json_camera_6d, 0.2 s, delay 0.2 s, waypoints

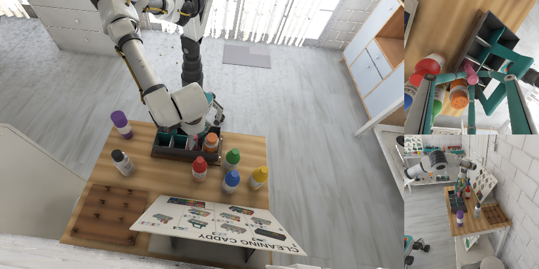R -30 10 756, 0 31 95, 14 -94 31, 30, tips 0 -21 198, 19 11 199, -18 11 199. Base. Camera 782, 3 -54 -84
{"arm": {"position": [-0.030, 0.010, 0.756], "rotation": [-0.990, -0.137, 0.042, 0.143, -0.940, 0.311], "gripper": 0.030, "thumb": [0.000, -0.021, 0.198], "index": [0.019, 0.011, 0.199], "middle": [-0.018, 0.011, 0.199]}, "base": [0.000, 0.000, 0.000]}

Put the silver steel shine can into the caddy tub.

{"arm": {"position": [-0.029, 0.008, 0.754], "rotation": [-0.990, -0.132, 0.049, 0.141, -0.941, 0.308], "gripper": 0.031, "thumb": [0.000, -0.021, 0.198], "index": [0.019, 0.011, 0.199], "middle": [-0.019, 0.011, 0.199]}, "base": [0.000, 0.000, 0.001]}
